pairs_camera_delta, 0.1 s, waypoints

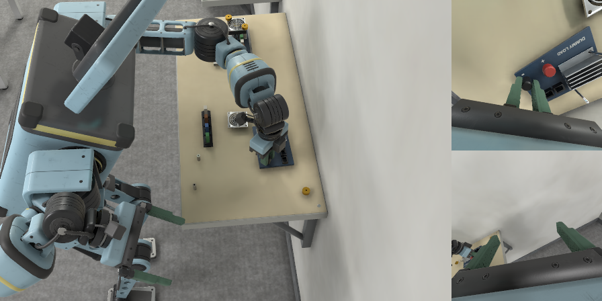R -104 190 1006, 87 35 35, -17 88 -45, 110. L 118 20 1492, 2 57 82, 65 -63 43, 19. Base. Camera 1272, -3 -57 -82

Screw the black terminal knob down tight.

R: position x=-1 y=+0 z=+0 rotation rx=+0.0 ry=-0.2 rz=+0.1 | L: position x=+0 y=+0 z=-1 rotation rx=+0.0 ry=-0.2 rz=-0.2 grip=+10 | base forward=+0 left=+0 turn_left=+0.0
